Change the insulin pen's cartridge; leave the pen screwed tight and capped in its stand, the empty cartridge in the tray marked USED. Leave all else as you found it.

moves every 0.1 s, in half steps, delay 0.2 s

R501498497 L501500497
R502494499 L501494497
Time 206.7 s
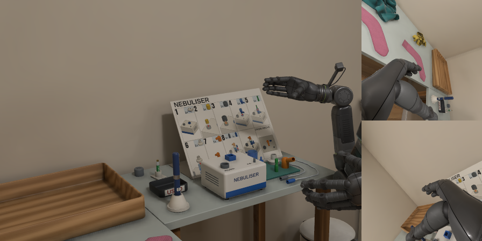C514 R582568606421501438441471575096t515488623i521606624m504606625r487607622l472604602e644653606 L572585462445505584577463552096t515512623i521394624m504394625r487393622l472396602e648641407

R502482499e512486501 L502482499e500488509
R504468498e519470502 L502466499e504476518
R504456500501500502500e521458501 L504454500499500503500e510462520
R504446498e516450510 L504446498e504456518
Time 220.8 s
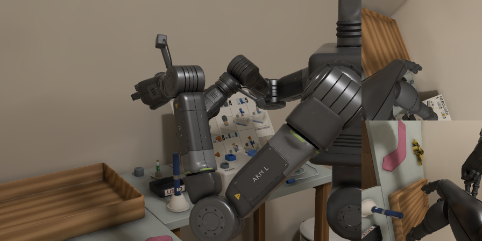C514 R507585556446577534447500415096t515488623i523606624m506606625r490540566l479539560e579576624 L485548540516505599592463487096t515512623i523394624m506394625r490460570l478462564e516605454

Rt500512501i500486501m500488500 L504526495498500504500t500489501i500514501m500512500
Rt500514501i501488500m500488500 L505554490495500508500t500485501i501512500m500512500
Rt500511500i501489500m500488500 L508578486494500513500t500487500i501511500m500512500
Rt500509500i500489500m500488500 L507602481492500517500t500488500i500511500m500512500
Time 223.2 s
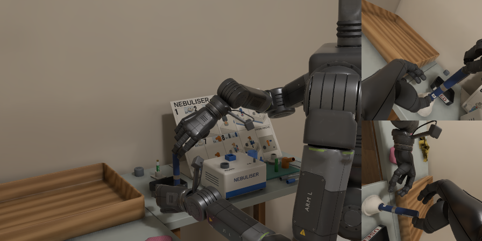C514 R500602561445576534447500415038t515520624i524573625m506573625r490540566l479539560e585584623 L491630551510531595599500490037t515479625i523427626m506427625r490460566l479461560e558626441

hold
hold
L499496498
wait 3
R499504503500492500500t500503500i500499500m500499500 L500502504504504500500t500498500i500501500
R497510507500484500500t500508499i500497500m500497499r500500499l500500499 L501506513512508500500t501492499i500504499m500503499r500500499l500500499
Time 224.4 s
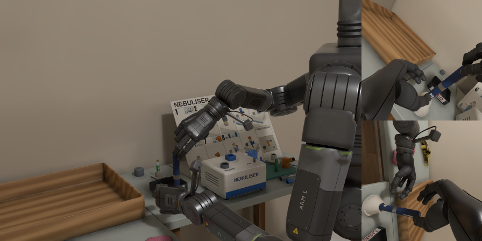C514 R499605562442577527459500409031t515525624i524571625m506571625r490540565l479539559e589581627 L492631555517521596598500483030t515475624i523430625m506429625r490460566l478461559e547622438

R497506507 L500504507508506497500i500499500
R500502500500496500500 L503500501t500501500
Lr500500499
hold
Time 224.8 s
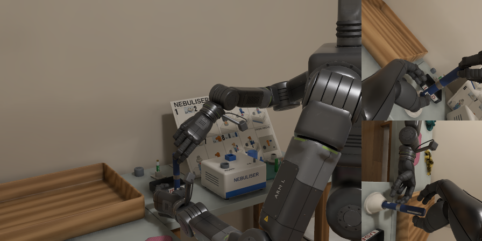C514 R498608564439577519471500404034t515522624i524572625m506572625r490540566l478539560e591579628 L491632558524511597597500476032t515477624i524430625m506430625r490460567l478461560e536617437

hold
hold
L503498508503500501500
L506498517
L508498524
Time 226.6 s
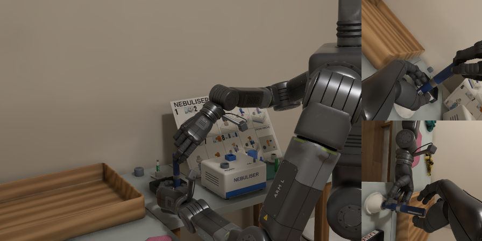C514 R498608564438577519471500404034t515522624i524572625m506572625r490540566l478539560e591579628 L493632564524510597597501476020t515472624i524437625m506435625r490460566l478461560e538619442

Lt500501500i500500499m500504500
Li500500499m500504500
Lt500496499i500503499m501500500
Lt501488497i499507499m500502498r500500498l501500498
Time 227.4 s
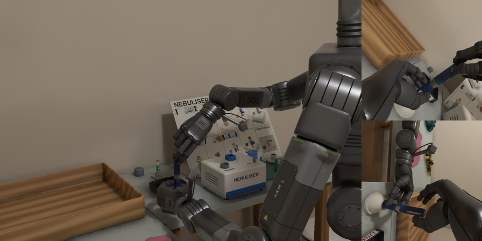C514 R498608564438577519471500404034t515522624i524572625m506572625r490540566l478539560e591579628 L493632564524510597597501476014t515469624i524441626m506440625r490460564l479461558e538619442

Lr500500497
Lr500500497l500500498
Lr500499497l500500498
hold
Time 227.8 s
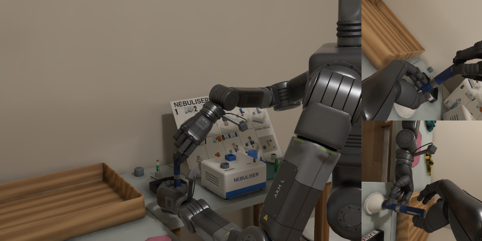C514 R498608564438577519471500404034t515522624i524572625m506572625r490540566l478539560e591579628 L493632564524510597597501476014t515469624i524441626m506440625r490460560l479461555e538619442

Lr500499498l500499498
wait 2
Lt502484495r499499499l500499499
Lt501488496i499508497m500505498
Lt500496499i500503499m500502499r500499500
Lt500501500i500499500m500499500r501501501l500501501
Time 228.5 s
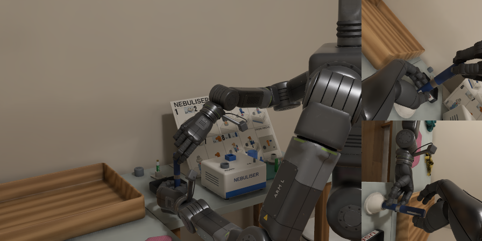C514 R498608564438577519471500404034t515522624i524572625m506572625r490540566l478539560e591579628 L493632564524510597597501476014t515469624i524441626m506440625r490459557l478459552e538619442

Lt500501500i500498500m500498500
Lt500501500i500498500m500498500
Lt500502500i500498500m500498500
Lt500505500i499494500m500495500r500500501l501500501
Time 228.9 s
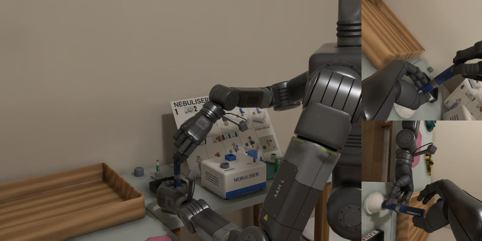C514 R498608564439577519471500404034t515522624i524572625m506572625r490540566l478539560e591579628 L493632564524510597597501476018t515471624i524439626m506439625r491459557l478460552e538619442

Lt500503500i499494500m500495500r499500504l500500503
Lt500501500r499501504
Lr499500506
Lr500500504l500500502
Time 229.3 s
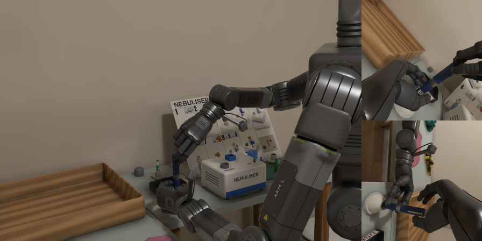C514 R498608564439577519471500404034t515522624i524572625m506572625r490540566l478539560e591579628 L493632564524510597597501476027t515475624i523433626m506434625r490459560l478460554e538619442

Lr500499503
Lr500500502
Ll501500502
hold
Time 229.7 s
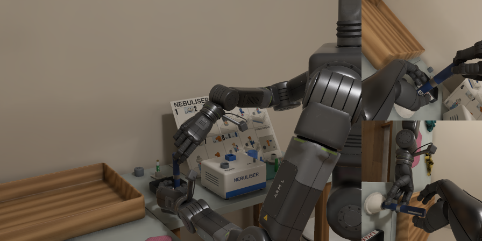C514 R498608564439577519471500404034t515522624i524572625m506572625r490540566l478539560e591579628 L493632564524510597597501476027t515474624i523432626m506433625r490459565l478460557e538619442

hold
Ll500501501
L500498500499500498500t500497500i500504500m500502501l500501501
Lt500495500i500506500m500504501
Lt500495500i500506500m500505500
Lt500496500i500506500m500506500
Lt500498500i500506500m500506500
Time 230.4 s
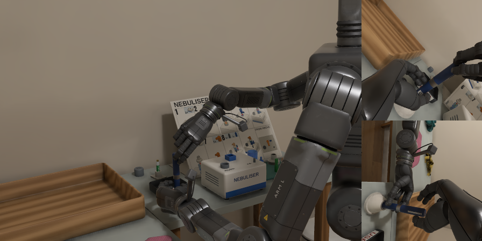C514 R498608564439577519471500404034t515522624i524572625m506572625r490540566l478539560e591579628 L493632564524510597597500476020t515471624i523437626m506436626r490460566l478461559e538619443

Lt500501500i500501500m500506500
L502498499t501493498i500504498m500502498
Lt501485496i499506498m500504497r500500497l501500498
Lt502480494i499508497m500506496
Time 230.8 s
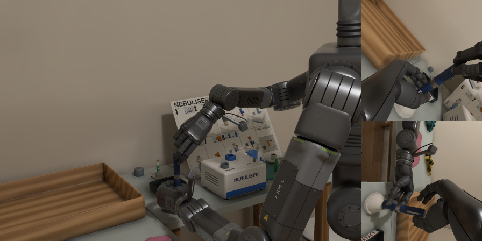C514 R498608564439577519471500404034t515522624i524572625m506572625r490540566l478539560e591579628 L493632564524510597597500476016t515472625i524440626m506440626r490460566l478461559e538619443

Li498509497r500500497l501499497
Li498510496m499508496r500500497
Lr500500497l500500498
Lr500500497l500500498
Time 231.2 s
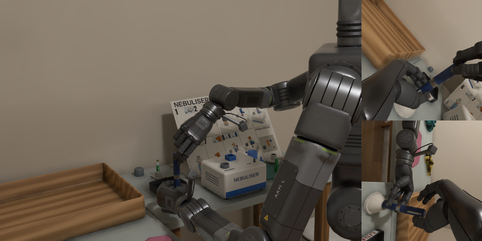C514 R498608564439577519471500404034t515522624i524572625m506572625r490540566l478539560e591579628 L493632564524510597597500476014t515469624i524440626m507440625r490460563l479461557e538619443

hold
Lr500499497l500499498
hold
Lr500499498l500499498
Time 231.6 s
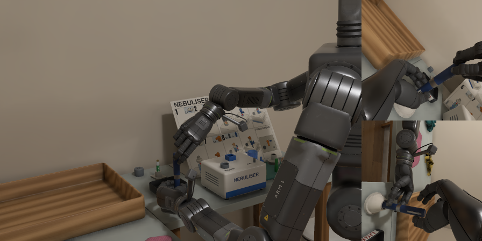C514 R498608564439577519471500404034t515522624i524572625m506572625r490540566l478539560e591579628 L493632564524510597597500476014t515469624i523441625m506440625r490459559l479460553e538619443

hold
L501500497t503478492i498511496m500509496r500499498l500499498
L501504497t503477492i498512496m500510496
Lr500499499
L502504499t502477492r499498500
hold
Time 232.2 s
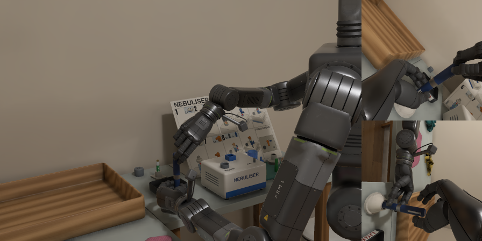C514 R498608564438577519471500404034t515522624i524572625m506572625r490540566l478539560e591579628 L493632564524510597597500476013t515468624i523440625m506440625r490458556l478458551e538619443

hold
R497502499t500501500i500499500
R494508501t500506499i500497500m500498500r500500499l501500499
R488514503t500502500i500498500m500499500
R485518502t500503500
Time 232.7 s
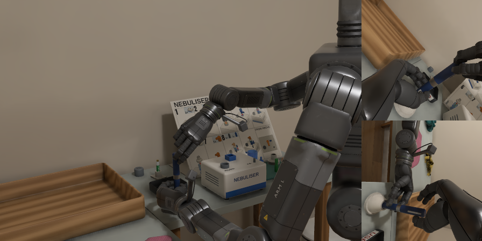C514 R498608564438577519471500404033t515523624i524571625m506572625r490540566l478539560e591579628 L493632564524510597597500476013t516468624i524440626m507440625r489457556l478458551e538619443

R487516501t501507499i500496499m500497499r500500498l500500498
R489512502t500499500i500499500m500499500r500500501l500500501
Ri500501500r500500501l500500501
Rt499495501
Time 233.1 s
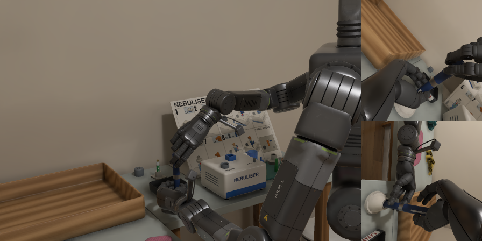C514 R495611565439577519471500404026t515528624i524568625m506570625r490540565l479539559e590580627 L493632564524510597597500476013t516468624i524440626m507440625r489457556l478458551e538619443

hold
Rt500504500i500496500m500496500
Rt500506500
Rt500506500i500496500m500496500
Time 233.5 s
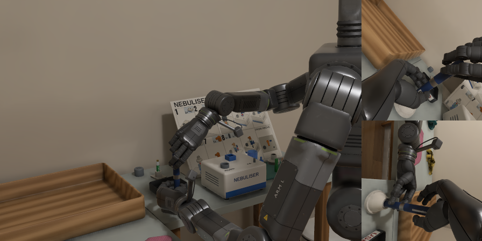C514 R495612565438577519471500404030t515524625i524569625m506569625r490540566l479539560e590581627 L493632564524510597597500476013t516468624i524440626m507440625r489457556l478458551e538619443

Rt500505500i500496500m500496500
Rt500499500i500496501m500496501
Ri500496500m500496500
Ri500494500m500495500
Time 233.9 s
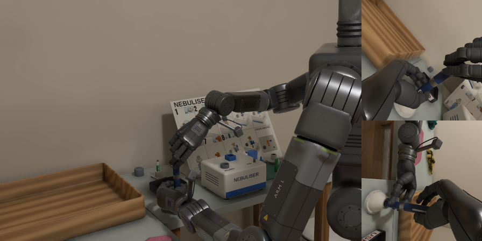C514 R495612565438577519471500404018t515530625i524563626m506563625r490540566l479539560e590581627 L493632564524510597597500476013t516468624i524440626m507440625r489457556l478458551e538619442

Ri500493500m500495500
Rm500495500
Rt501506499i500498499m500500499
Rt501512497i499497498m500499498r500500498l500500498
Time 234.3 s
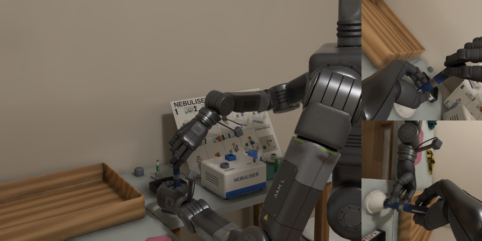C514 R495612565438577519471500404016t515527625i524558626m506558626r490540566l479539560e590581627 L493632564524510597597500476013t516468624i524440626m507440625r489457556l478458551e538619443

Rt501517495i498495497m500496497r500500497
Ri498492497m500494497r500500497l501500497
Rm500493497r500500497
Rr500500497l501501497
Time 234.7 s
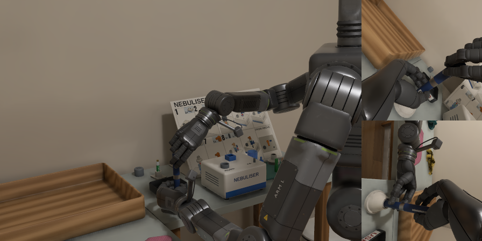C514 R495612565439577519471500404014t515530624i524559626m506559625r490540564l479539558e590581627 L493632564524510597597500476013t516468624i524440626m507440625r489457556l478458551e538619443

Rr500500497
Rr500500497l500500498
Rr500501497l500500498 Lt501478492m499511495
hold
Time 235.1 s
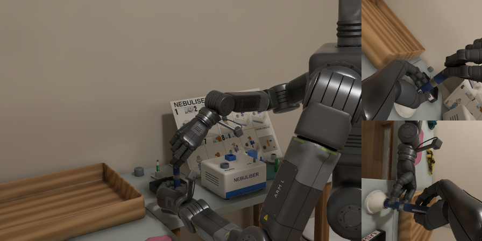C514 R495612565439577519471500404013t515530624i524558626m506559625r490540560l479540554e590581627 L493632564524510597597500476013t516468624i524440626m507440625r489457556l478458551e538619443

hold
Rt502521493i498488495m499490495r499501499l500501499 Lt501474490i498515495m499513494
Rt503527490i497485494m499487494 Lt502473489i498516494m499514493
Rr500501499l500501499 L500506500
Rr500501499l500501499
Rt503528489 Li496515494
L501504497
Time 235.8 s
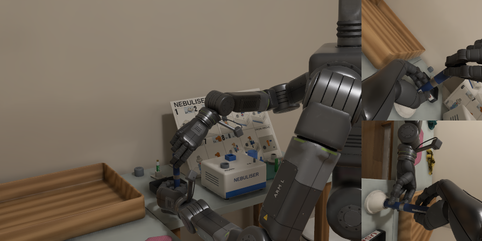C514 R495612565439577519471500404012t515530624i524558625m506558625r490542557l478541552e590581627 L493633564524510597597500476013t516468624i525440626m507440625r489457556l478458551e538619443

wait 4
Rt505540480i496478490m499481489r500501500 Lt503460479i496522490m498520489l500500501
Rt507549470i495473486m498476485 Lt506451469i494527486m498525485
Ri495472485 Lt506451468m498525485
Rt508549469i496470484m500475484r500500499 L502502499t505450468l501500500
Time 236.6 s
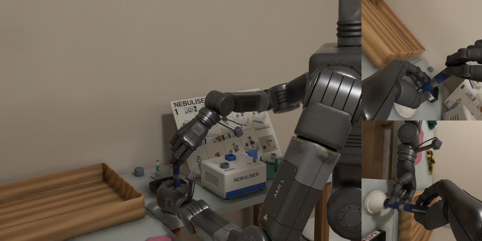C514 R495612565439577519471500404011t515532624i522558625m504558625r490543556l478542551e590581627 L493633564524510597597500476012t517468624i529441625m505441625r489456556l478458551e538619443

Li492527486
hold
hold
R502494499 L502504499
